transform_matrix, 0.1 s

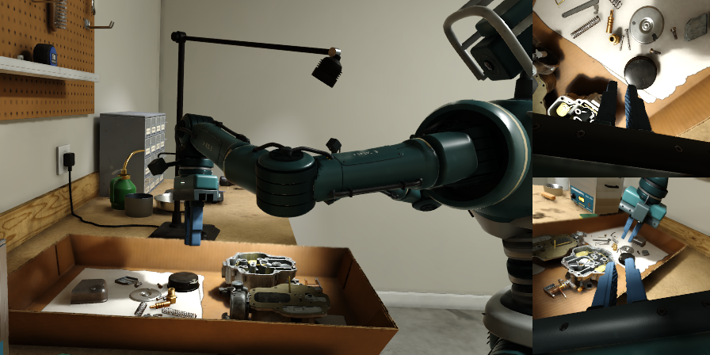R 409 223 176, 6 98 -21, 91 3 42, 12. L 449 463 105, -16 14 -98, 94 -27 -20, 13. Camera -231 1007 368, 67 -73 -16, -73 -68 6
right matrix: -0.416 0.908 0.060 0.409 0.216 0.034 0.976 0.223 0.883 0.419 -0.210 0.176; gripper: 0.012
left matrix: 0.288 0.943 -0.165 0.449 0.953 -0.266 0.143 0.463 0.091 -0.198 -0.976 0.105; gripper: 0.013

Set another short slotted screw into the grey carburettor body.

right matrix: -0.416 0.908 0.059 0.409 0.216 0.035 0.976 0.223 0.884 0.419 -0.210 0.176
left matrix: -0.119 0.974 -0.192 0.485 0.970 0.155 0.185 0.491 0.210 -0.164 -0.964 0.088
